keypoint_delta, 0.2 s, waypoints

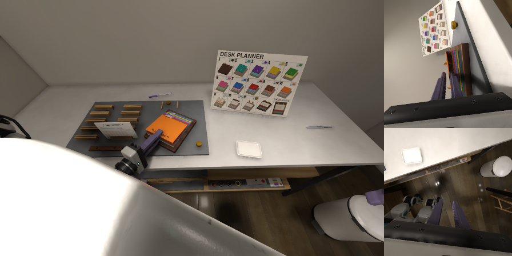R 406 312 50, 0 100 0, 91 0 -41, 30. L -140 469 339, 48 10 87, -5 100 -9, 13. Base. Head 24 52. Camera 1343, 0 78 62, 100 0 0

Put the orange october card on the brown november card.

R500500500 L490495482499507499499498500 B500500500
